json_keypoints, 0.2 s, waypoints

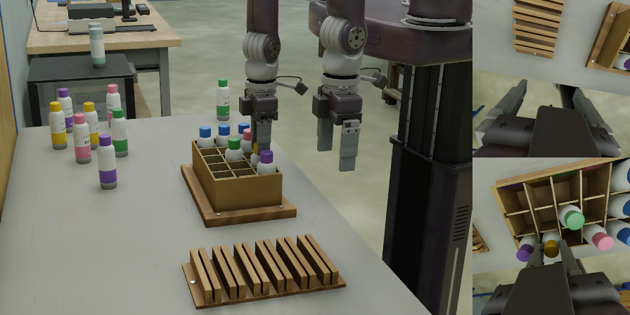R 336 -13 130, 0 0 -100, -16 -99 0, 35. L 302 238 196, 1 0 -100, -15 -99 0, 94. Base. Camera 906 1162 625, -37 -85 -37, -92 40 0
{"right": {"points": [336.1, -13.2, 250.2, 340.4, 14.0, 130.2, 331.7, -39.9, 130.1]}, "left": {"points": [301.6, 238.3, 316.1, 293.7, 182.1, 196.0, 310.9, 294.4, 196.1]}, "base": [0.0, 0.0, 0.000]}

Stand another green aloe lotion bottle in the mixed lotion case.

{"right": {"points": [336.2, -13.6, 258.4, 341.2, 17.5, 138.6, 331.3, -43.3, 138.2]}, "left": {"points": [301.6, 237.9, 316.1, 293.8, 181.9, 195.9, 310.9, 294.3, 196.2]}, "base": [-0.1, 0.0, 0.000]}
